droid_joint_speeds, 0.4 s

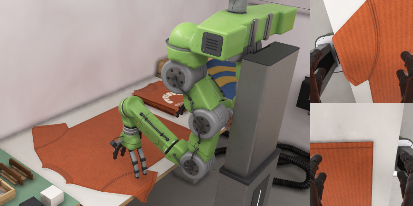R joints 20 -35 43 107 113 156 -88, 321 -286 886, 0 0 -100, -100 0 0, 126, tips 18 -74 147, 18 74 147, -18 74 147, -18 -74 147. L joints 5 -38 32 124 108 162 -89, 282 213 892, 1 -1 -100, 98 -21 1, 126, tips 18 74 147, 18 -74 147, -18 -74 147, -18 74 147. Torso joints 749. Base. Camera -530 1148 1776, 54 -72 -44, -78 -63 6

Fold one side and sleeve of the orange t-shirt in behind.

[0.00, 0.00, 0.00, 0.00, 0.00, 0.00, 0.00, 0.00, 0.000, 0.000, 0.000, 0.000, 0.000, 0.000, 0.000, 0.000, 0.000, 0.000, 0.000, 0.000, 0.07, 0.06, -0.28, 0.20, 0.04, -0.05, 0.45, 0.00, 0.000, 0.000, 0.000, 0.000, 0.000, 0.000, 0.000, 0.000, 0.000, 0.000, 0.000, 0.000, 0.000, 0.000, 0.000, 0.000]
